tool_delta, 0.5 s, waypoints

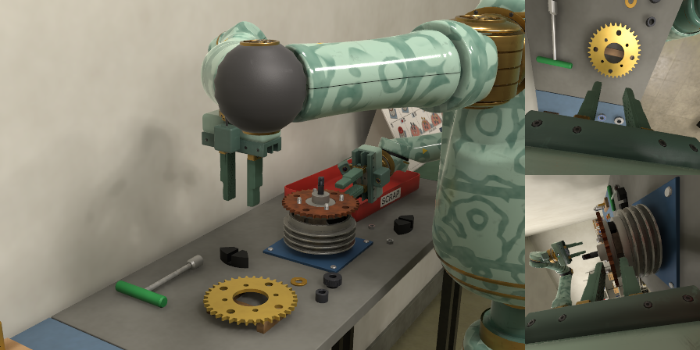R 163 465 1280, -63 15 -77, 9 99 12, 23. L -30 351 953, 0 100 0, 83 0 -56, 34. Base. Camera 1402, 0 32 95, 100 0 0

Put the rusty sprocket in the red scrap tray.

R500500505500500500481 L500500500
